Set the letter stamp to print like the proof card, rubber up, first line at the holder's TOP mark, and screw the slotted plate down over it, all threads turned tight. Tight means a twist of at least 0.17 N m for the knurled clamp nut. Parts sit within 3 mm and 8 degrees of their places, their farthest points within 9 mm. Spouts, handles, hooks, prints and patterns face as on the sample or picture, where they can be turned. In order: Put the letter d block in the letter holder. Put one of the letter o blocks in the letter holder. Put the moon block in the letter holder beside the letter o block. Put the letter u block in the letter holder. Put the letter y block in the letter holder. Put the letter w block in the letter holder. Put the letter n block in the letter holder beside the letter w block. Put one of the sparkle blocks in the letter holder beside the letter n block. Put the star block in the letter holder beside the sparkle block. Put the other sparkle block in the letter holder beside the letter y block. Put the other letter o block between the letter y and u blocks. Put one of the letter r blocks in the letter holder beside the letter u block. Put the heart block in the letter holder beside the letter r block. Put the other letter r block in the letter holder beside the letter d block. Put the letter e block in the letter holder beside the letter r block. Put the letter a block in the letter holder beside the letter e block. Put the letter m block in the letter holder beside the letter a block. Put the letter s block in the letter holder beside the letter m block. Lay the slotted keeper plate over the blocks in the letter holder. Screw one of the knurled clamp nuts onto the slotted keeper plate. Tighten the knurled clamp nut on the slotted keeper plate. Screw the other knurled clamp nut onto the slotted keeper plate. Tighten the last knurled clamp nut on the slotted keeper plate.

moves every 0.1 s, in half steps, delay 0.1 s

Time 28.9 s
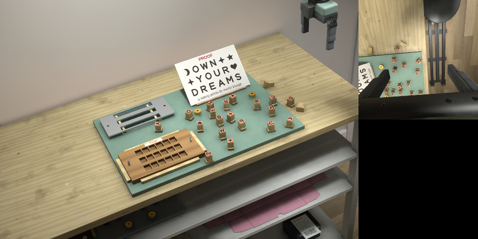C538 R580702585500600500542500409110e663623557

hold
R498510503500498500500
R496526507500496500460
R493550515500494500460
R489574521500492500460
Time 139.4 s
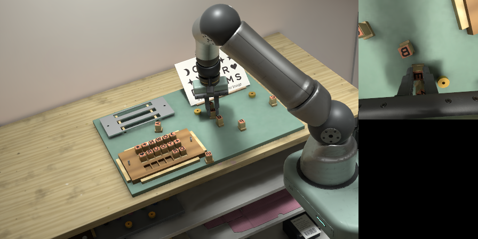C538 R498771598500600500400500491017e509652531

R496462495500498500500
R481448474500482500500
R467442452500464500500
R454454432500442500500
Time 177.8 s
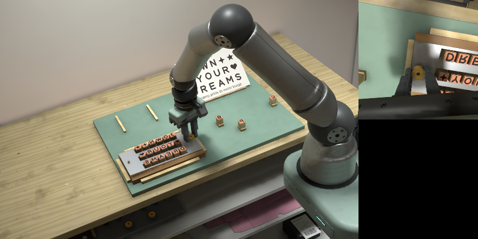C538 R479767564500600500411500455022e513645508

R501504498500614500500
R501504498500616500500
R501504498500616500500e471532457
R501504498500616500500
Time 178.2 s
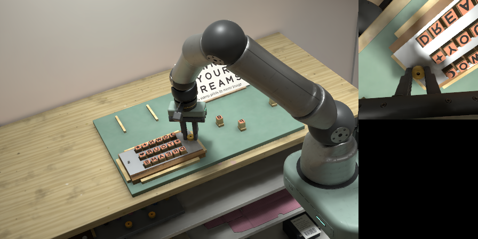C538 R479767564500600500413500549022e507651500

R501502498500616500500
R501502498500614500500
R500502500500614500500e474542464
R500502500500616500500
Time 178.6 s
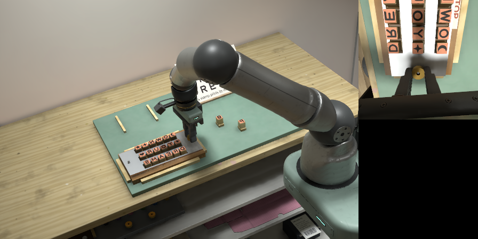C538 R479767564500600500470500595022e502659492

R500502500500616500500
R500502500500614500500
R500502500500606500500e478542471
R500502500500566500500
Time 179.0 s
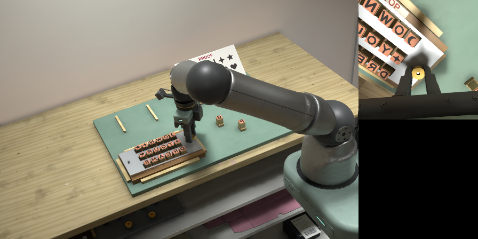C538 R479767564500600500553500585022e497667485

R500502500500524500500
R500502500500504500500
hold
R500502500500500500511
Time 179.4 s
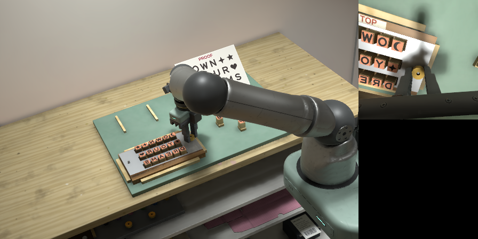C538 R479767564500600500569500572022e497669485

hold
hold
R500500500500498500500
R500500500500490500500
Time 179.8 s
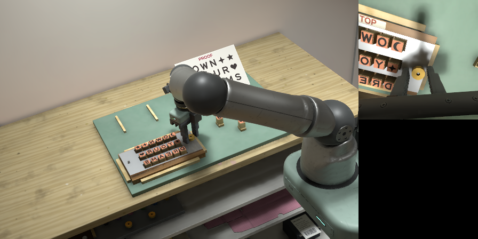C538 R479768564500600500569500572033e497669485

R500500500500454500500
R500498500500412500500
R500498500500394500500
R500498500500392500500
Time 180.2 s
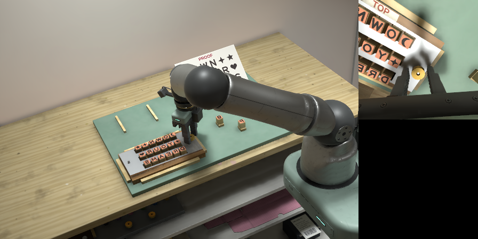C538 R479768564500600500530500595033e500663489

R500500500500390500500e520466528
R500500500500390500500
R500500500500390500500
R502498501500390500500
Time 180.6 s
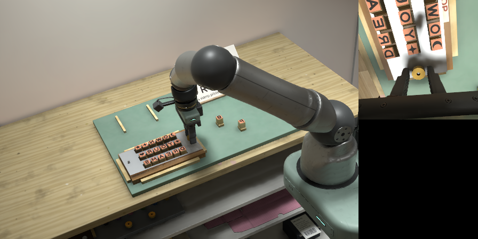C538 R479768564500600500449500586033e504655496

R500500500500392500500e523470531
R500500500500392500500
R500500500500390500500
R500500500500390500500
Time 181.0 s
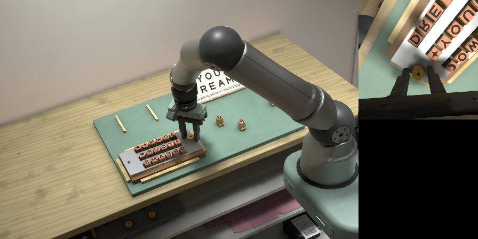C538 R479768564500600500402500520033e510648504

R500500500500392500500
R500500500500392500500e520482532
R500500500500390500500
R500500500500390500500
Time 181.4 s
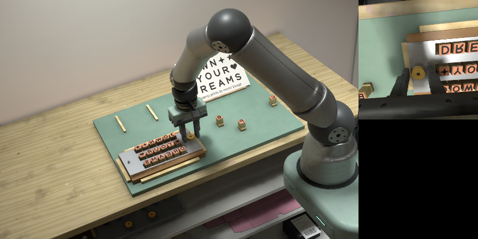C538 R479768564500600500420500441033e515644512

R502498501500392500500
R500500500500392500500
R498500499500390500500
R500500500501390498500
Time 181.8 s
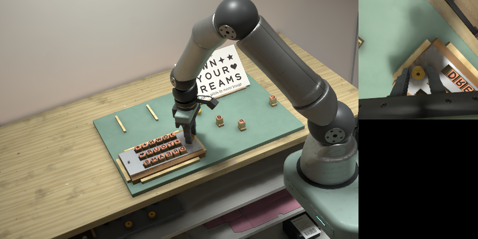C538 R479768564500600500501500400033e520641520

R500500500500392500500
R500500500500392500500
R502500501500392500500e515496524
R501500498500392500500
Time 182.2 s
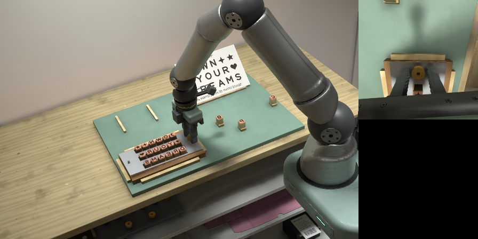C538 R480767564500600500575500434033e523639526

R500500500500390500500
R500500500500390500500
R500500500500392500500
R500500500500392500500
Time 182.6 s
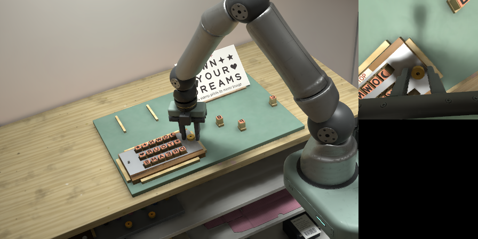C538 R479768564500600500600500501033e527638533

R500500500500392500500
R500500500500398500500
R500500500500436500500
R500500500500478500492
